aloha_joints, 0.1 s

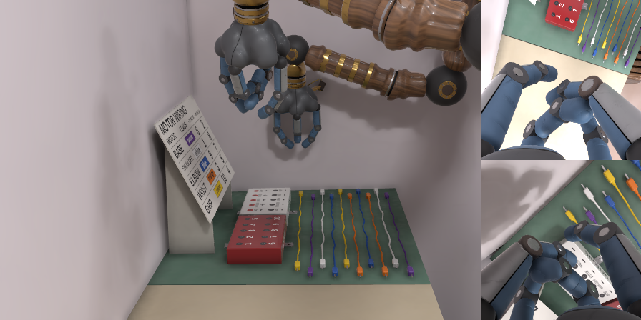R joints 25 12 -21 101 -9 -110 -101, 608 -367 167, 1 -22 -97, -6 97 -22, 0, tips 0 15 155, 20 0 179, 0 -24 113, -20 0 179. L joints 64 57 -75 107 76 -95 99, 658 284 392, 7 -37 -92, -46 -84 30, 0, tips 0 -14 158, 20 0 179, 0 24 112, -20 0 179. Torso joints 604. Base. Camera 522 1474 600, 14 -96 -25, -99 -12 -6
[1.125, 0.998, -1.317, 1.862, 1.335, -1.654, 1.732, 0.00, 0.000, -0.014, 0.158, 0.020, 0.000, 0.179, 0.000, 0.024, 0.112, -0.020, 0.000, 0.179, 0.444, 0.203, -0.371, 1.760, -0.157, -1.913, -1.761, 0.00, 0.000, 0.015, 0.155, 0.020, 0.000, 0.179, 0.000, -0.024, 0.113, -0.020, 0.000, 0.179, 0.604, 0.000, 0.000, 0.000]

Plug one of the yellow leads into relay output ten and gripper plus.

[1.148, 0.908, -1.292, 1.876, 1.300, -1.651, 1.623, 0.00, 0.000, -0.017, 0.154, 0.020, 0.000, 0.180, 0.000, 0.026, 0.113, -0.020, 0.000, 0.180, 0.444, 0.203, -0.371, 1.761, -0.158, -1.913, -1.762, 0.00, 0.000, 0.016, 0.155, 0.020, 0.000, 0.179, 0.000, -0.026, 0.114, -0.020, 0.000, 0.179, 0.603, 0.000, 0.000, 0.000]
